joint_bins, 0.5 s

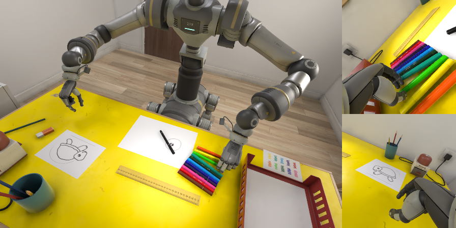R joints 45 61 -26 97 -115 50 -151, 654 -346 811, 0 34 -94, 100 -8 -3, 15, tips 13 20 104, 13 60 106, 5 36 62, -8 34 56, -18 33 50. L joints 82 67 -85 103 43 -40 48, 639 309 760, 0 0 -100, -99 14 0, 12, tips 13 -29 103, 19 -54 105, 5 -54 104, -8 -34 53, -18 -33 48. Torso joints 167. Camera 1059 207 1330, -71 -21 -67, -36 93 9

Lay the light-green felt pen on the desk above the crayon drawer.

128 128 128 128 128 128 128 48 128 128 128 128 128 128 128 128 128 128 128 128 128 128 128 126 128 128 128 125 130 130 64 128 135 130 128 126 129 128 126 129 128 128 130 127 128 130 128
